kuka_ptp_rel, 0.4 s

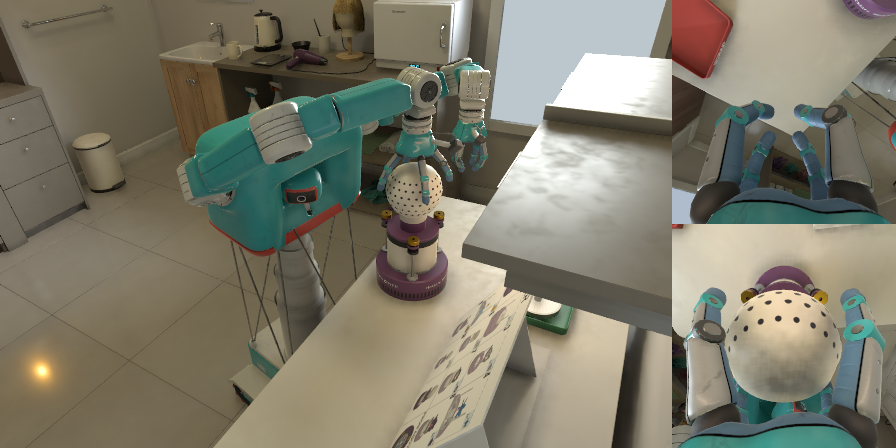R joints 126 26 -83 71 -56 93 20, 426 33 276, -1 1 -100, -61 -79 0, 126, tips 0 -78 120, 77 0 121, 0 77 121, -77 0 121. L joints 87 80 -57 116 -71 101 -32, 399 308 203, 0 1 -100, 0 -100 -1, 34, tips 0 24 123, 23 0 123, 0 -23 123, -23 0 123. Torso joints 345. Base. Camera 960 -734 783, -60 58 -55, 72 69 -6

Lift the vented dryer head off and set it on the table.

R: PTP_REL {A1 -1.38, A2 0.10, A3 -0.64, A4 2.29, A5 -1.01, A6 -2.14, A7 1.04}
L: GRIP(34.0)
SET_base({forward -0.4, left 0.0, turn_left 0.00})
